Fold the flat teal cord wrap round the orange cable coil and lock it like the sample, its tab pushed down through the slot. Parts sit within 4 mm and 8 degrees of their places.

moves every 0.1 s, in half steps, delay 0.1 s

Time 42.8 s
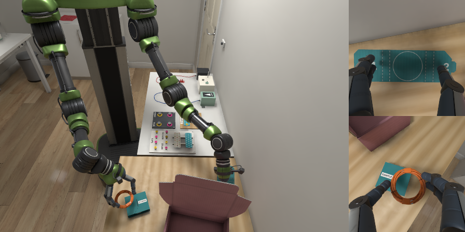C543 R458709344534582455426494433069t500457645i512538646m488547646e386668434 L574723367533594493473503404126t500575645i512426647m488426647e508657457

L496528502
hold
L496504502500502500500
L488504506500506500500
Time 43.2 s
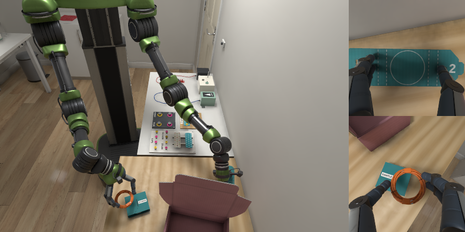C543 R458709344534582455426494433069t500457645i512538646m488547646e386668434 L574726367533594493473502404126t500575645i512426647m488425646e509656456

L478504508500512500500
R498498500 L460502514500522500500
L444502518500530500500m500502501
L434502524500536500500
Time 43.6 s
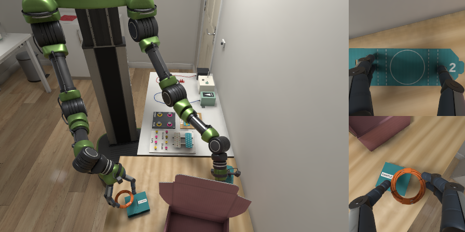C543 R458709344534582455426494433069t500457645i512538646m488547646e386668434 L569727368533594490464503407126t500575645i512426647m488425646e506661459

L428502524500538500500
L424502526500538500500
L422502526500540502500
L422502528500540502500m500503501
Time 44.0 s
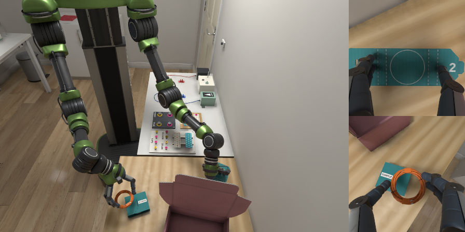C543 R458709344534582455426494433069t500457645i512538646m488547646e386668434 L558726371531594483446503416126t500575645i512426647m488425646e500669466

L420502528502540502500
L416502530502540500500
L412502530500540500500
L410502532500540502500
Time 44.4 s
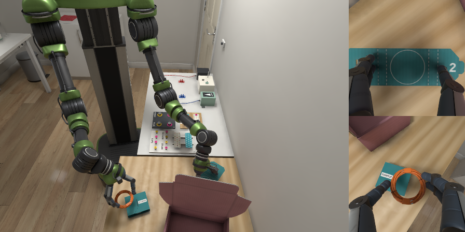C543 R458709344534582455426494433069t500457645i512538646m488547646e386668434 L546726375526594477429503430126t500575645i512426647m488426646e494675472

L408502534500540502500
L402502534502540502500m500503501
L398502534502540500500
L392502532502538500500
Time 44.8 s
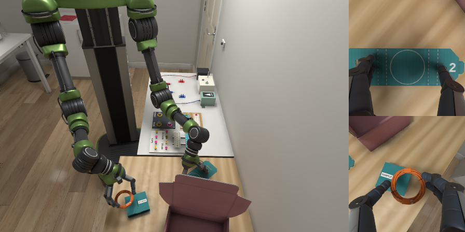C543 R458709344534582455426494433069t500457645i512538646m488547646e386668434 L531726380521594472415503447126t500575645i512426647m488426646e488679478

L390502532500536502500
L388502530500532502500t500499500
L388502526500530502500
L386502522502526500500
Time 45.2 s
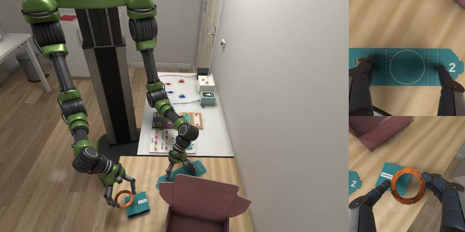C543 R458709344534582455426494433069t500457645i512538646m488547646e386668434 L514726384515594469407503463126t500575645i512426647m488426646e481683484

L384502516502522500500
L384502508502516500500
L384502500500512502500t500500501
L386502490500504502500
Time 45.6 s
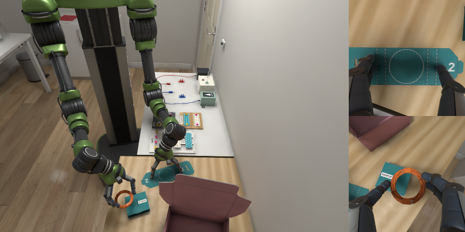C543 R458709344534582455426494433069t500457645i512538646m488547646e386667434 L496726385512594468404503472126t500575645i512426647m488426646e475685488

L390502484500498500500m500503502
L402504480500494500500
L420502480500494500500
L446496486t500501499
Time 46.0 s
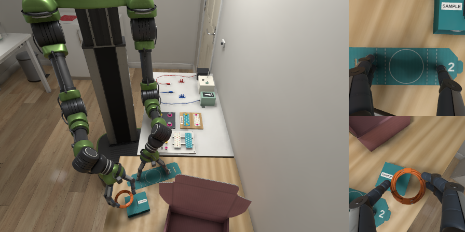C543 R458709344534582455426494433069t500457645i512538646m488547646e386667434 L481726381513594468404503471126t500574646i512426647m488426647e471686488

L470486492t500501499m500503501
L486460498
R500498504 L500434504500498500500m500501500
R506500518500498498500 L528422520494496498500m500498499
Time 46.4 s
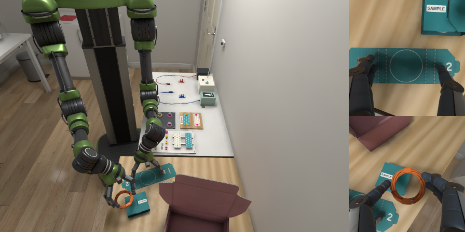C543 R458709344534582455426494433069t500457645i512538646m488547646e386668434 L477722380513594468405503470126t500575645i512426647m488429648e470686487

R516504536 L558426540490492496500
R530508562500494500500 L588444558486488492500
R544510586500492500500 L606460572482486492500
R552512604500492500500 L618470576480486490500
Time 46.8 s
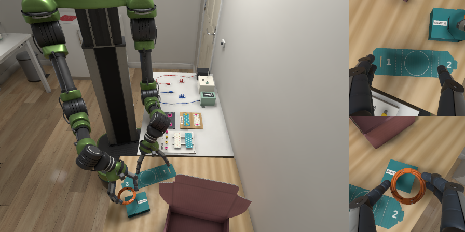C543 R462710351536582456427495432069t500457645i512538646m488547646e386671439 L489712388517591463407503464126t500575645i512426647m488427647e471687493

R558514616500492500500 L622474578480484490500
R560514620500490500500 L620474578480484488500
R558516618500490500500 L612476574482486490500
R550524602500492500500 L594480562484488490500
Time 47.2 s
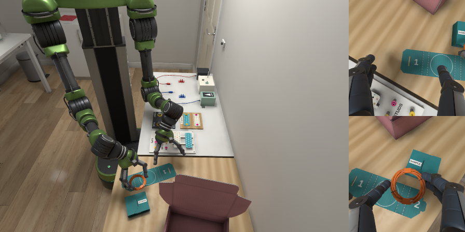C543 R472712370538582457431494428069t500457645i512538646m488547646e387677450 L508708400525585454410504457126t500575645i512426647m488427647e471689504

R540534582500494500500 L572486548488490492500
R526544552 L544490530
R512546528500498498500
R504534512500498498500
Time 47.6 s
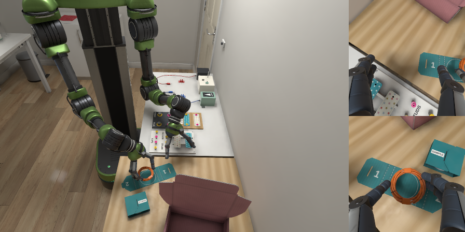C543 R477719380538582458433494426069t500457645i512538646m488547646e387679455 L518706406530582451412504453126t500575645i512426647m488427647e470690507

hold
hold
hold
hold
